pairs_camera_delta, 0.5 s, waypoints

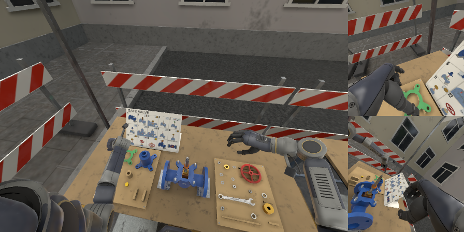R 271 142 592, -38 46 80, -75 -66 2, 40, tips 15 19 125, 21 74 126, 4 75 125, -12 75 122, -27 77 109. L -350 181 864, 7 34 94, 98 13 -12, 72, tips 15 12 123, 15 -106 124, 6 -44 74, -10 -40 66, -22 -39 59. Base. Camera 1637, 0 -71 -70

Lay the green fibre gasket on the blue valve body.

R: position x=-1 y=+86 z=+85 grip=-1 thumb thumb_x=+0 thumb_y=+0 thumb_z=+0 index index_x=+0 index_y=+0 index_z=+0 middle middle_x=+0 middle_y=+0 middle_z=+0 ring ring_x=+0 ring_y=+0 ring_z=+0 little little_x=+0 little_y=+0 little_z=+0 | L: position x=+1 y=+90 z=+90 rotation rx=+0.0 ry=+0.0 rz=+0.0 thumb thumb_x=+0 thumb_y=+0 thumb_z=+0 index index_x=+0 index_y=+0 index_z=+0 middle middle_x=+0 middle_y=+0 middle_z=+0 ring ring_x=+0 ring_y=+0 ring_z=-1 little little_x=+0 little_y=+0 little_z=+0 | base forward=+0 left=+0 turn_left=+0.0
